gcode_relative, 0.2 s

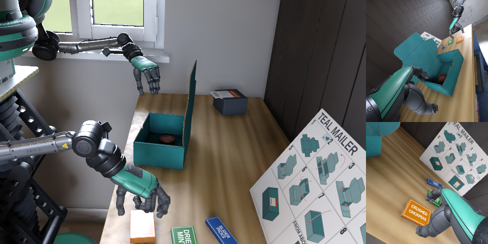R 444 -327 897, 0 0 -100, 100 6 0, 73, tips 15 3 124, 23 91 126, 6 91 125, -10 41 66, -21 39 60. L 417 227 984, 23 -26 -94, -60 73 -34, 71, tips 15 -4 125, 24 -89 125, 6 -89 125, -10 -40 66, -21 -40 59. Base. Camera 505 -940 1419, 4 90 -43, 100 -2 5

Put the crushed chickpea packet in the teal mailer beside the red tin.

T1 G91 G1 X-1.3 Y-1.6 Z-26.1 A-0.1 B-0.1 C-1.6 S72.9
T2 G91 G1 X0.0 Y0.0 Z0.0 A0.0 B0.0 C0.0 S70.7
